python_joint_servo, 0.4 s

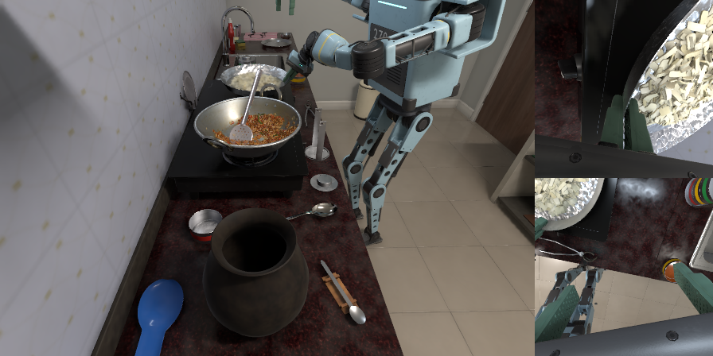R joints 121 64 -86 104 -75 109 -146, 402 -360 1222, 1 0 -100, 17 -99 0, 110. L joints 85 3 -92 92 -134 64 -15, 460 -152 981, 44 -41 -80, 79 -24 56, 4. Torso joints 509. Base. Camera 916 1062 1453, -22 -75 -62, -96 29 -1
right.servo_j([2.118, 1.114, -1.499, 1.823, -1.301, 1.911, -2.546])
right.gripper.move(0.110)
left.servo_j([1.486, 0.054, -1.604, 1.605, -2.339, 1.111, -0.256])
left.gripper.move(0.004)
torso.move(0.509)
base.move(0.000, 0.000, 0.000)

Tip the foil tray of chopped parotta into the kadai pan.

right.servo_j([2.115, 1.113, -1.502, 1.822, -1.302, 1.909, -2.547])
left.servo_j([1.563, 0.060, -1.567, 1.647, -2.271, 1.159, -0.253])
left.gripper.move(0.000)
